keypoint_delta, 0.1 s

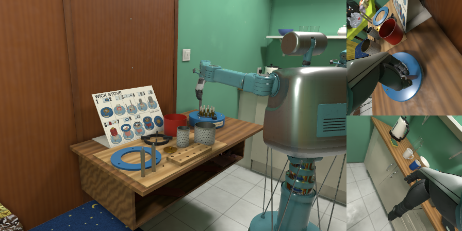R 1118 254 1708, 0 100 0, 28 0 96, 96, tips 15 -12 123, 21 106 124, 4 106 125. L 195 369 1690, 16 93 34, 39 -37 84, 14, tips 16 -31 124, 22 -59 125, 4 -60 126. Base. Camera 538, 0 29 96, 100 -2 0

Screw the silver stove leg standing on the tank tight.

R500500500 L487500509523505469524495499t500489497i499507498m500506498 B500500500
